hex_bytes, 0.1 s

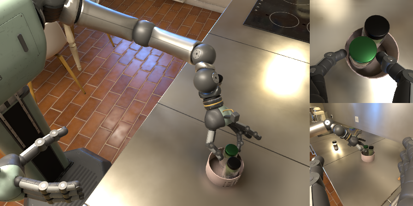R -187 490 259, 92 7 38, 39 -2 -92, 126, tips 0 -75 145, 23 74 147, 0 74 147, -23 74 147. L 225 728 413, 32 68 -66, -90 0 -43, 49, tips 0 34 144, 23 -100 131, 0 -32 146, -23 -100 131. Camera 808, -1 77 64, 100 1 0

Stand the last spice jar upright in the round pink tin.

8008008008008008000008008008008008008008008008008008008008087FF7AB8158007ED8F1800800800800800800800800800800800800
